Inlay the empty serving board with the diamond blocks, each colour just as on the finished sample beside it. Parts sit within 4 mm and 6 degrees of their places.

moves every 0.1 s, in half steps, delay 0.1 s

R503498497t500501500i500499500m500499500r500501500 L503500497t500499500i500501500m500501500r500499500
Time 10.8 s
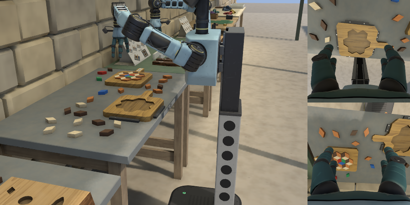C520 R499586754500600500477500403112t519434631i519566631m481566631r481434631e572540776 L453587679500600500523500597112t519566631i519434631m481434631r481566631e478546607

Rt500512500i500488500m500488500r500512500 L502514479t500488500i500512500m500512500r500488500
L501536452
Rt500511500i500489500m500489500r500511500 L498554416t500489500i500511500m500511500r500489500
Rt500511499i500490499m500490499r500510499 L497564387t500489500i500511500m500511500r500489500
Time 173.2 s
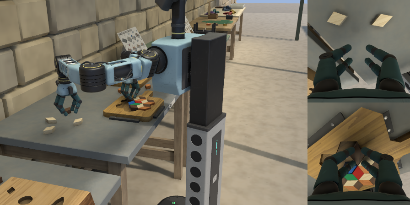C520 R463650688500600500575500567021t519480631i519518631m481518630r481481631e519600740 L400635599500600500577500564032t518524632i519476631m481476631r481523631e443578535

R506456506500494500500t500499500r500498500
R511442520500488500500i500501500m500501500
R527452557500478500500
R547472599500468500500
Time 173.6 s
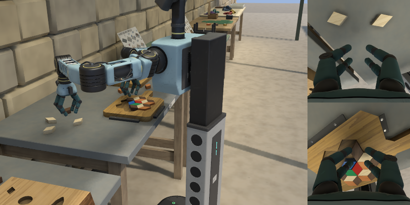C520 R464643690500600500572500570028t519478631i519522631m481522631r481478631e521597743 L400635598500600500577500564032t518524632i519476631m481476631r481523631e443578535

R562490629500460500500
R567498640500456500500
R569500642500454500500
R567500643500454500500
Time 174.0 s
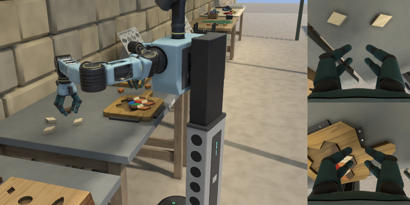C520 R474641712500600500553501585028t519478631i519522631m481522631r481478631e543592751 L400635599500600500577500564032t518524632i519476631m481476631r481523631e443578535

R567500643501454499500
R567500643501454499500
R567500643503454500500
R567498643501454501500
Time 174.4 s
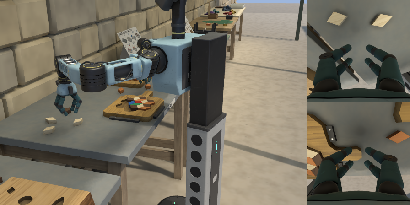C520 R485641737500600499528501596028t519478631i519522631m481522631r481478631e563588752 L400635598500600500577500564032t518524632i519476631m481476631r481523631e443578535

R567498643503454500500
R566500642501454499500
R567508640501454499500
R567516640501456499500
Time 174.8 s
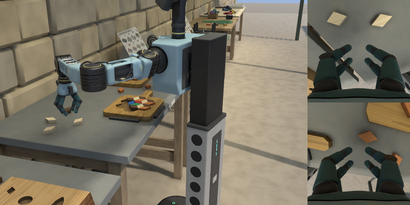C520 R497641762500600499500501600028t519478631i519522631m481522631r481478631e573584750 L400635599500600500577500564032t518524632i519476631m481476631r481523631e443578535

R566530639503456500500
R562544634503454500500
R551552609503458500500
R536554576503466500500
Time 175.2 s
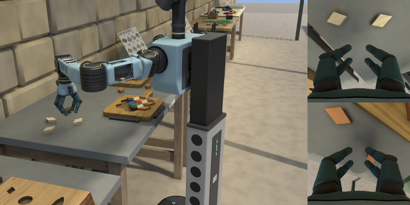C520 R508646786500600499474501596028t519478631i519522631m481522631r481478631e575585750 L400635599500600500577500564032t518524632i519476631m481476631r481523631e443578535

R520550542503478500500
R509540519
R504526504
R500512500
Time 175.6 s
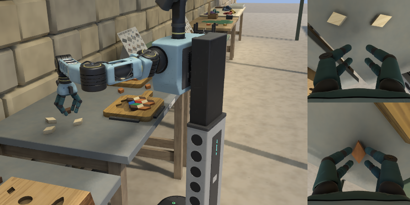C520 R512655794500600500462500592028t519478631i519522631m481522631r481478631e573587750 L400635599500600500577500564032t518524632i519476631m481476631r481523631e443578535

hold
hold
hold
hold
hold
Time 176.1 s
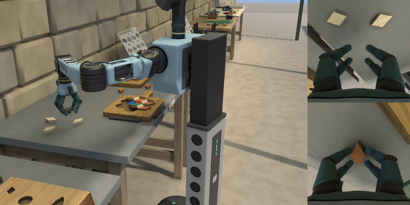C520 R511656794500600500462500592028t519478631i519522631m481522631r481478631e573587750 L400635599500600500577500564032t518524632i519476631m481476631r481523631e443578535

R500498497
R499498496
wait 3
R503500497500498500500t500503500i500496500m500497500r500503500
R503502497t500505500i500495500m500496500r500505500
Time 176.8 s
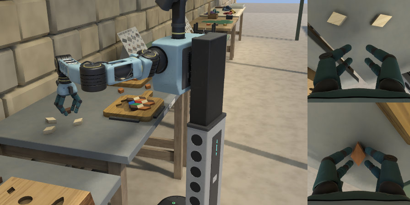C520 R511656794500600500462500592028t519478631i519522631m481522631r481478631e573587750 L400635599500600500577500564032t518524632i519476631m481476631r481523631e443578535

Ri500495500m500496500
Rt500505500i500495500m500496500r500505500
Rt500505500i500495500m500496500r500505500
Rt500505500i500495500m500496500r500505500
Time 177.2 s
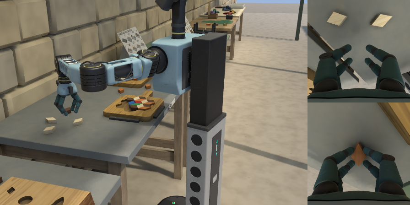C520 R511656794500600500461500592016t519484631i519516631m481517631r481484631e573587750 L400635599500600500577500564032t518524632i519476631m481476631r481523631e443578535

Rt499500500i500499500m500496500r500501500
Rt500502499i500495498m500496499r500504498
Rt500505498i500490496m500492497r500509497
R503498500t500506498i500491497m500493497
R501488499
